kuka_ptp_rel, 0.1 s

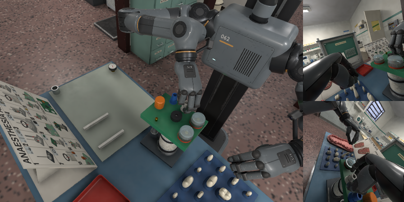R joints 60 65 -38 141 73 -75 39, 450 -27 243, 8 3 -100, 67 74 8, 31, tips 17 23 123, 26 71 124, 6 71 124, -13 41 66. L joints 11 43 7 135 66 -68 22, 530 177 236, 23 -53 -82, -84 32 -44, 0, tips 15 -38 123, 24 -49 124, 6 -50 124, -13 -51 121. Torso joints 610. Base. Camera 849 101 723, -53 -35 -77, -62 78 7

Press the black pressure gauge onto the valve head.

R: PTP_REL {A1 1.26, A2 0.39, A3 1.45, A4 -0.77, A5 2.39, A6 -1.17, A7 -0.77}
R: GRIP(43.7)
R: SET_thumb({thumb_x 0.0, thumb_y -5.7, thumb_z 0.1})
R: SET_index({index_x 1.0, index_y 6.0, index_z 0.0})
R: SET_middle({middle_x 0.0, middle_y 6.0, middle_z 0.0})
